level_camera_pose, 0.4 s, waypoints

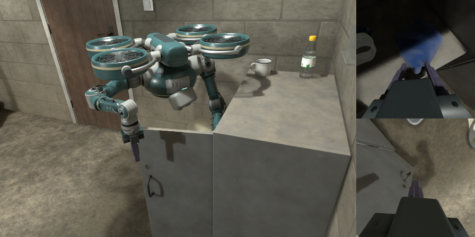R -212 649 842, 0 100 0, -93 0 -36, 0. L 239 911 998, 40 81 -43, -73 1 -68, 50. Camera 1435, -3 49 87, 100 7 0
R447662460500600500407500464000 L560728499540581457427501432050

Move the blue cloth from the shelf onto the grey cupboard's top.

R447662461 L560733500540581457427500432050
